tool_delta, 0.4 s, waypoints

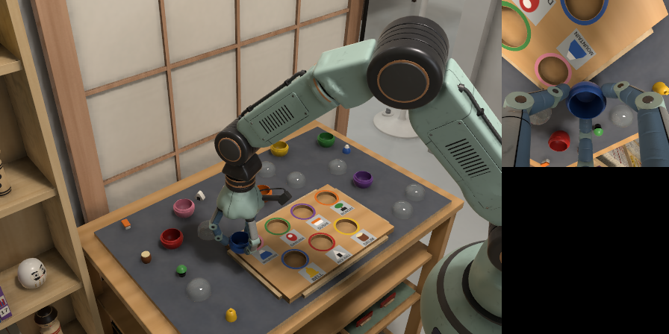R -22 773 815, -1 100 0, -50 0 -86, 45, tips 0 -30 146, 27 15 146, -26 16 146. Base. Camera 861, 0 58 81, 100 0 0

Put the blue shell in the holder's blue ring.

R553467498500500557485t500508498i490494497m509494497
